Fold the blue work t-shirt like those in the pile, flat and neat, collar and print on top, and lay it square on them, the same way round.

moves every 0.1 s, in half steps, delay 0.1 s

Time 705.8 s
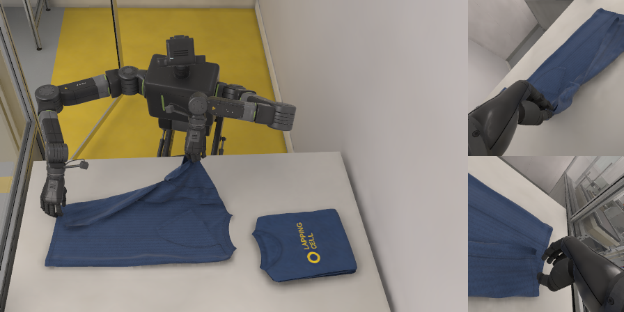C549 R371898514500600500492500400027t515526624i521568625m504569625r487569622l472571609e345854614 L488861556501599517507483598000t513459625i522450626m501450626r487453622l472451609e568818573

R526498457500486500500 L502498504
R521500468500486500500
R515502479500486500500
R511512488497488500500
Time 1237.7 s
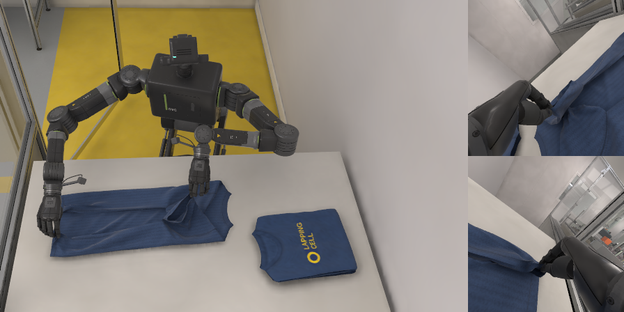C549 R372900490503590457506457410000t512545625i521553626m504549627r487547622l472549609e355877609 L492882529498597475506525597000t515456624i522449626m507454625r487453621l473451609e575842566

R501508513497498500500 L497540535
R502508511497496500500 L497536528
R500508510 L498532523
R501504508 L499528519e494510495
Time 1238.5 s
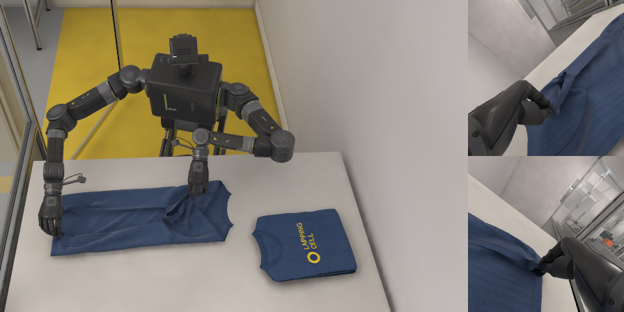C549 R372903493505589455508455411000t512545625i521553626m504549627r487547622l472549609e353878613 L491896538498597476506524597000t515456624i522449626m507454625r487453621l473451609e572848564

R499502504 L501514506
R502502504499498502500 L502510504
R503498502499498502500 L502508504
hold
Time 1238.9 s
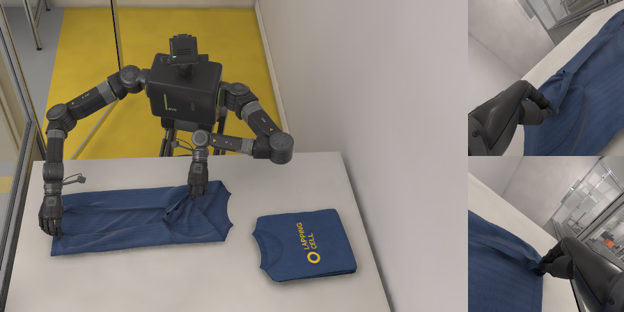C549 R371904494505589455510455411000t512545625i521553626m504549627r487547622l472549609e353879613 L491899539498597476506524597000t515456624i522449626m507454625r487453621l473451609e572851563

hold
hold
R500498503
hold
hold
R502496501
hold
L502498501
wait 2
R502498504 L500500503
R503498507498500499500 L501502506
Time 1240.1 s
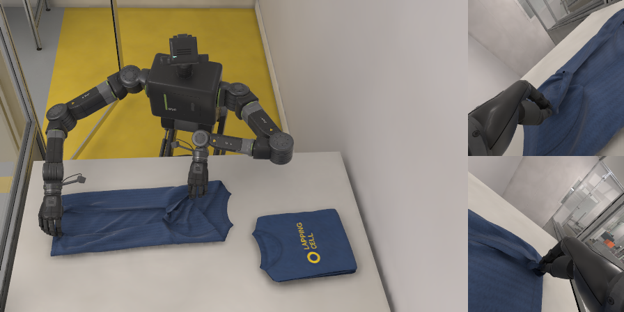C549 R371904494505589455510455411000t512545625i521553626m504549627r487547622l472549609e353879614 L491899539498597476506524597000t515456624i522449626m507454625r487453621l473451609e572851563

R500498510 L499504512501500498500
R500500510497500500500 L498506516503500500500
R501502513497500500500 L497508518
R502502514 L499510519503500500500
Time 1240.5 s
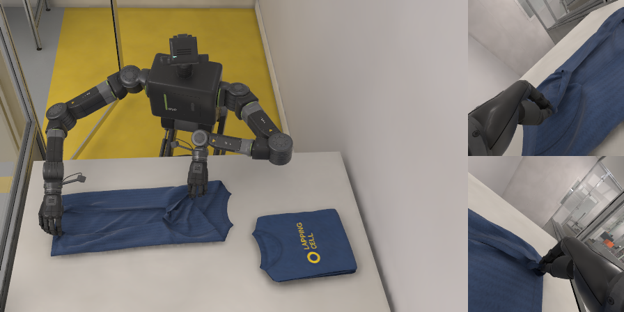C549 R371904495505589454510454412000t512545625i521553626m504549627r487547622l472549609e352879615 L490900541498597477506523597000t515456624i522449626m507454625r487453621l473451609e571852563

R501502516498500499500 L499512519
R499502514497500500500e492496514 L499512519
R499504514497500500500 L497512518503500500500
R501504513 L497512518
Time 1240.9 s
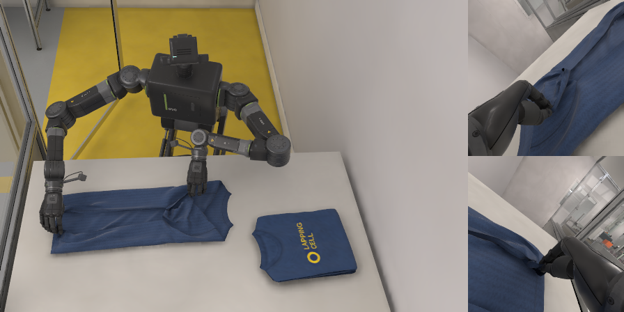C549 R371905497505588453509453412000t512545625i521553626m504549627r487547622l472549609e351879618 L490903544499598478506522597000t515456624i522449626m507454625r487453621l473451609e569853562

R502506511498500499500 L498512513
R501504508 L499510512e491500496
R501502506 L500506507
R501502506 L501502506502500501500
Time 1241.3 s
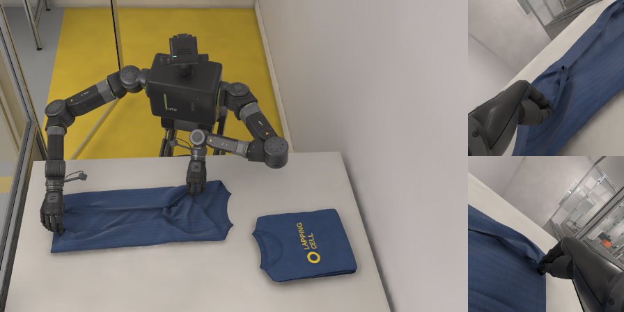C549 R371907499505588452509452413000t512545625i521553626m504549627r487547622l472549609e350879620 L489905547499598479507521598000t515456624i522449626m507454625r487453621l473451609e567854561

L502500504
hold
hold
hold
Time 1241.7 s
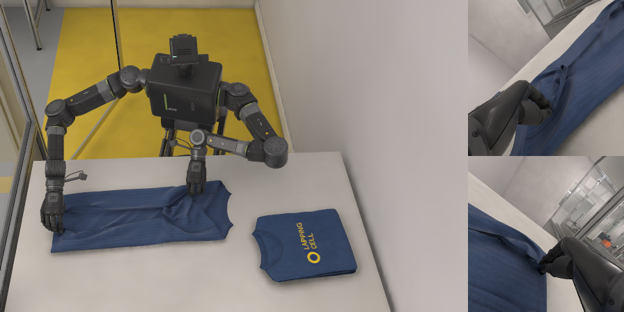C549 R371907500505588452509452413000t512545625i521553626m504549627r487547622l472549609e350880621 L489906547499598480506520598000t515456624i522449626m507454625r487453621l473451609e567854561

hold
hold
R503496500
hold
R503498500
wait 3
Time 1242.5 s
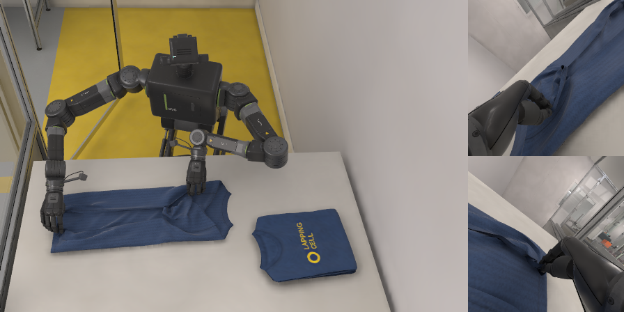C549 R371907499505588452509452413000t512545625i521553626m504549627r487547622l472549609e350880620 L489906547499598480506520598000t515456624i522449626m507454625r487453621l473451609e567854561

R502496501t506532485i498481492m501491495r500502500l500502500 Lt504472486i498518492m498507496r500497501l499498500
R502494501t504510495i499496497m500504498r500507500l498508501 L502496501t502492495i499503498m497495499r500492501l498490501
Rt503489500i500513499m500513499r499524502l499518501 Lt500516500i500487500m498481500r499482501l499478501
R502494501t503477500i500519500m500518500r499523500l500519500 L502496501t501522501i500480500m500479501r500481500l501478500
R502494501t503474500i500518499m501515499r501516500 L502496501t501525501i500482499m499485500
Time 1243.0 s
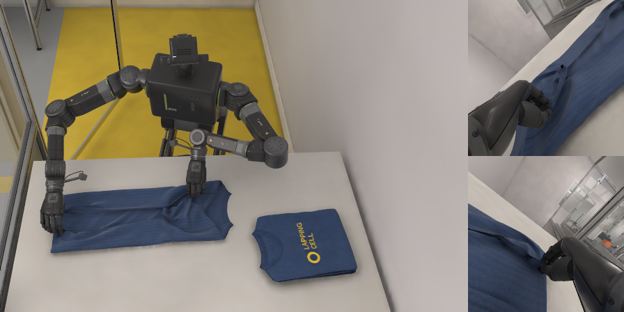C549 R371907499505588452509452413003t514541624i521560626m504558625r487563623l471562610e350880620 L489906547499598480507520598005t515462623i521442626m505442625r487440622l471435611e567854561

R502492501t500484499i500509499m500512499r501506498l501508499 L502494501498500499500t500512500m499490500r501491499l501494499
Rt500495499i500502499l501505500 Lr500494500
R502492504497500500500t499500500i500499500m500503500 L500494503i500499500
Li500501500
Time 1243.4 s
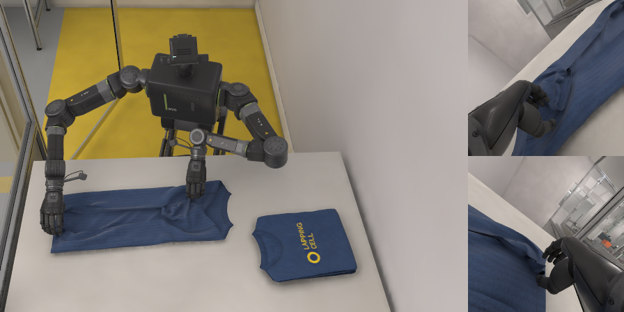C549 R371906499505588452509452413037t515521624i521573625m504573625r487573621l472574610e350879620 L489905547499598479507521598037t515479624i521427625m504428625r487428622l472425609e567854561

R503494502
R502494501 L502496501
R502492501 L502494501
R502492501502500501500 L502492501
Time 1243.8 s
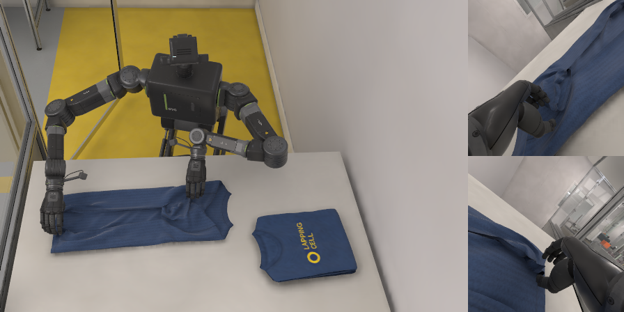C549 R371906499505587451509451413036t515521624i521572625m504573625r487573621l472574610e350879621 L489905547499598479507521598036t515480624i521428625m504428625r487427622l472425609e567854561

R503490502502498501500 L502492501
R503484502503496500500 L503488500502502501500
R500478503504496501500 L501482498502504501500
R502472504506496502500 L501476498502506501500
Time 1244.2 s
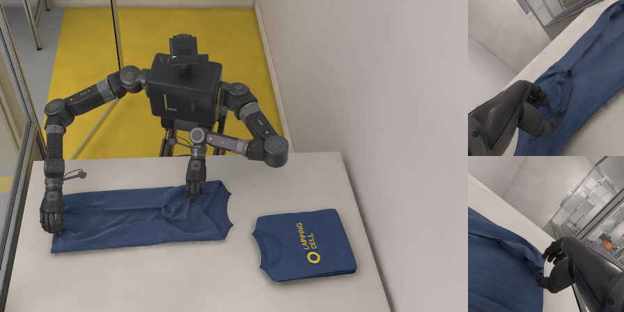C549 R371904500506588453511452413036t515521624i521572625m504573625r487573621l472574610e349878620 L489903547499598480507520598036t515480624i521428625m504428625r487427622l472425609e567853561

R501470506506496502500 L501472498503508500500
R501466508507494500500 L502470497504508498500
R503464510510492503500 L501468496506510499500
R505464514513490507500 L497470490507516500500
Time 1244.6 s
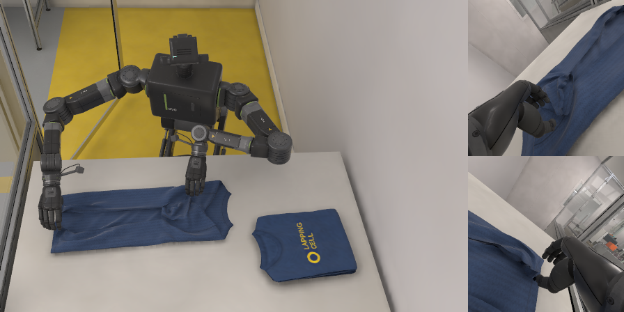C549 R371898501507590457514457411036t515521624i521572625m504573625r487573621l472574610e349875619 L489898547499598482513518598036t515479624i521428625m504428625r487427622l472425609e570850562

R509466519516486509500 L492470484508522499500
R511470525519486511500 L487474481510526497500
R513472529519486511500 L480476476508526499500e504482508
R514476528516486512500 L479478475506522499500
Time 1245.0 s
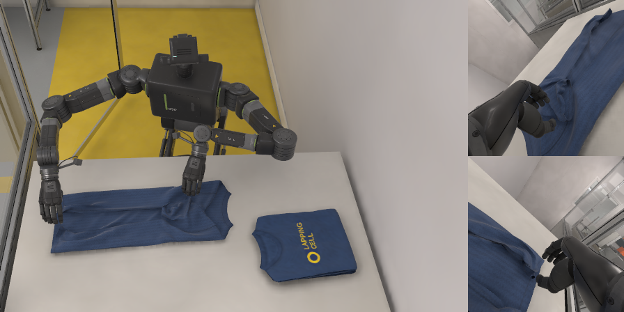C549 R372893505504595468525468408036t515521624i521572625m504573625r487573621l472574610e349871617 L486893543498599489528511595036t515479624i521428625m504428625r487427622l472425609e574847565

R513480527513488509500 L482482477506518499500
R511486523511492505500 L485488484506514499500
R507490517508494503500 L489492487503510500500
hold
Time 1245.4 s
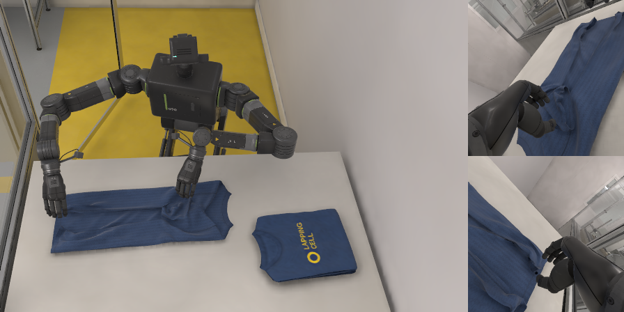C549 R374890510501597477533478408036t515521624i521572625m504573625r487573621l472574610e348867617 L482890539498600493539507592036t515479624i521428625m504428625r487427622l472425609e574844565

L500496500
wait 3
R504498501
R507498500 B501500498
R513498499500498500500 B501500496
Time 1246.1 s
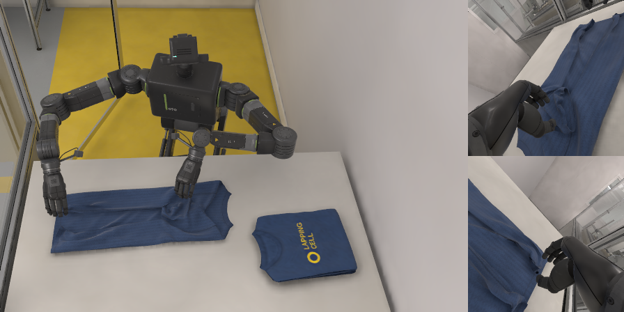C549 R374889511501597478534479408036t515521624i521572625m504573625r487573621l472574610e348867616 L482889538497600493540507591036t515479624i521428625m504428625r487427622l472425609e573844565

R516498495 B502500494
R522496494500496500500 B502500492
R526496492499496502500 B503499490
R530498492500494500500 B503499488
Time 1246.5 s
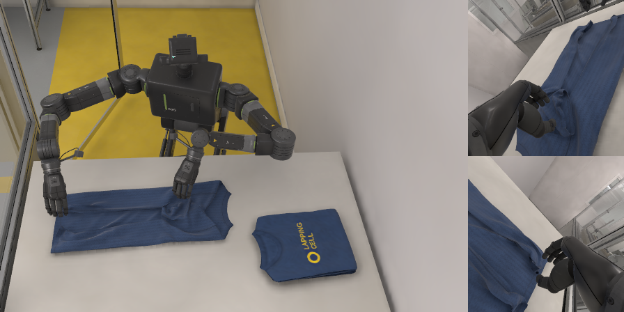C549 R374889510501597478533479408036t515521624i521572625m504573625r487573621l472574610e348867616 L480889538497600493542507591036t515479624i521428625m504428625r487427622l472425609e571844562

R533498489500494500500 B504500487
R538498488500494500500 B504500485
R544496487500492500500 B505499484
R545496486500492500500e513496475 B506499482
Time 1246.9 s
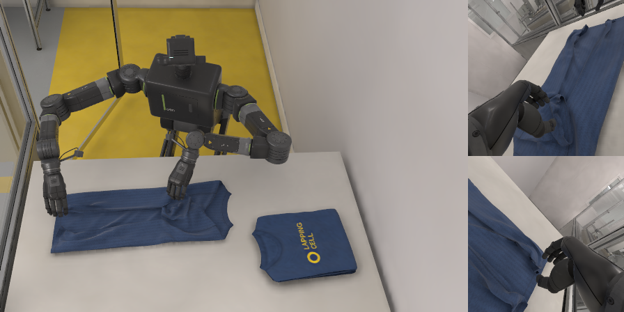C549 R374890511501597478534479408036t515521624i521572625m504573625r487573621l472574610e348868616 L474889536497600493545507589036t515479624i521428625m504428625r487427622l472425609e567844557

R546498484500492500500 B506499481
R550498482499492502500 B506499480
R555498483500490500500 B506499479
R556496481500490500500 B506500478
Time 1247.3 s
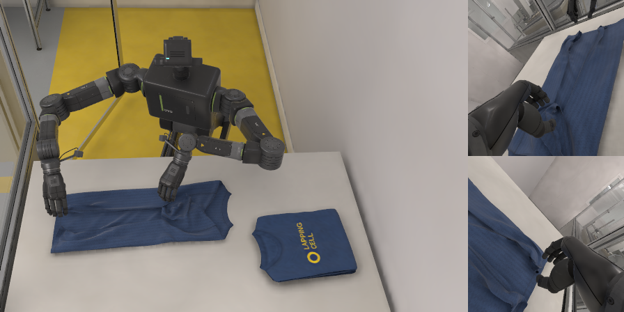C549 R374890511500598478534479408036t515521624i521572625m504573625r487573621l472574610e348867616 L466889534497600493550507586036t515479624i521428625m504428625r487427622l472425609e560844550

R556496481500490500500 B506500477
R558496481500490500500 B507499477
R560496482498490499500 B507499477
R558498481498490499500 B507499476
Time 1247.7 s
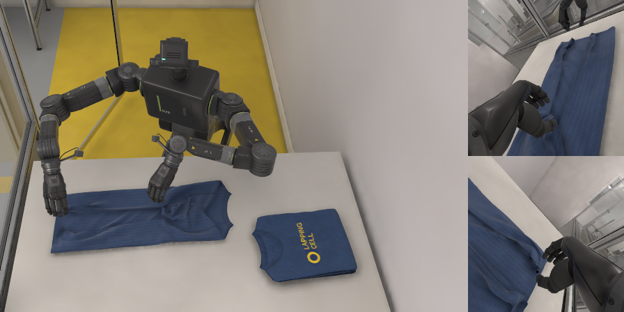C549 R374889511500598478534479408036t515521624i521572625m504573625r487573621l472574610e348868616 L457889533496600494556508582036t515479624i521428625m504428625r487427622l472425609e552844542

R558498481500490500500 B507499476
R560496479499490502500e519494467 B507499476
R558498481499490502500 B507499477
R556498481500490500500 B507499478
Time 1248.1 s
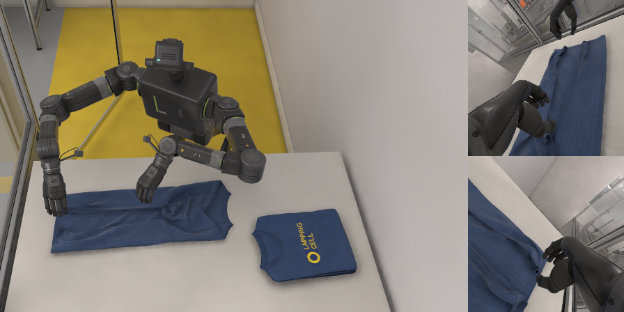C549 R374889511500598478533479408036t515521624i521572625m504573625r487573621l472574610e347868616 L447889531496600494562507578036t515479624i521428625m504428625r487427622l472425609e542844534

R555498483500490500500 B506499479
R552496483500490500500 B506499479
R551496485500490500500 B506499480
R546496484500492500500 B505500482
